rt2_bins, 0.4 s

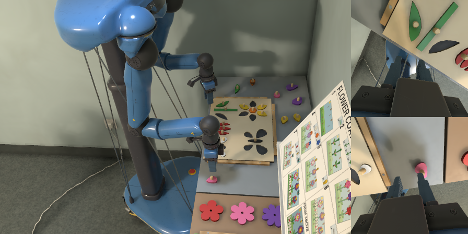R 300 -255 65, 0 1 -100, 4 -100 -1, 34. L 221 160 73, 1 0 -100, 46 -89 0, 35. Base. Camera 496 -1203 1185, -24 72 -65, 97 21 -13

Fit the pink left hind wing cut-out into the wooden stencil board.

0 125 108 120 128 128 130 162 128 128 128 128 128 128 161 128 128 128
